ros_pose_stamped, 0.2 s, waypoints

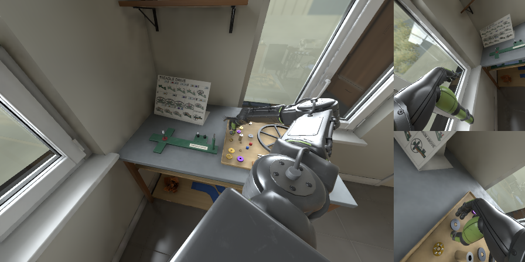R 334 -698 36, -2 -2 -100, 68 -74 0, 38, tips 15 20 125, 24 74 126, 6 73 126, -10 40 66, -21 40 59. L 204 270 500, 24 -11 -97, -86 43 -26, 96, tips 15 12 123, 21 -106 124, 4 -106 125, -13 -107 122, -28 -104 102. Base. Head -48 42. Camera 75 -63 616, 50 -55 -67, -74 -67 0
right_pose: {position: {x: 0.3344, y: -0.6985, z: 0.0359}, orientation: {x: 0.932, y: 0.362, z: -0.011, w: 0.004}}
right_gripper: {position: 0.0384}
right_thumb: {thumb_x: 0.0148, thumb_y: 0.0202, thumb_z: 0.1247}
right_index: {index_x: 0.0236, index_y: 0.0737, index_z: 0.1257}
right_middle: {middle_x: 0.0063, middle_y: 0.0734, middle_z: 0.1257}
right_ring: {ring_x: -0.0099, ring_y: 0.0399, ring_z: 0.0658}
right_little: {little_x: -0.0211, little_y: 0.0395, little_z: 0.0594}
left_pose: {position: {x: 0.2043, y: 0.2698, z: 0.4999}, orientation: {x: -0.523, y: 0.842, z: -0.109, w: 0.073}}
left_gripper: {position: 0.0960}
left_thumb: {thumb_x: 0.0151, thumb_y: 0.0120, thumb_z: 0.1231}
left_index: {index_x: 0.0211, index_y: -0.1057, index_z: 0.1242}
left_middle: {middle_x: 0.0040, middle_y: -0.1062, middle_z: 0.1253}
left_ring: {ring_x: -0.0126, ring_y: -0.1069, ring_z: 0.1215}
left_little: {little_x: -0.0282, little_y: -0.1044, little_z: 0.1022}
base: {forward: 0.0000, left: 0.0000, turn_left: 0.000}
head: {pan: -0.836, tilt: 0.734}

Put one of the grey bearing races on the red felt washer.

right_pose: {position: {x: 0.3334, y: -0.6985, z: 0.0218}, orientation: {x: 0.932, y: 0.363, z: -0.012, w: 0.005}}
right_gripper: {position: 0.0386}
right_thumb: {thumb_x: 0.0150, thumb_y: 0.0203, thumb_z: 0.1247}
right_middle: {middle_x: 0.0063, middle_y: 0.0735, middle_z: 0.1257}
right_ring: {ring_x: -0.0101, ring_y: 0.0399, ring_z: 0.0650}
right_little: {little_x: -0.0207, little_y: 0.0396, little_z: 0.0594}
left_pose: {position: {x: 0.2046, y: 0.2699, z: 0.4998}, orientation: {x: -0.523, y: 0.842, z: -0.109, w: 0.072}}
base: {forward: -0.0001, left: -0.0002, turn_left: 0.000}
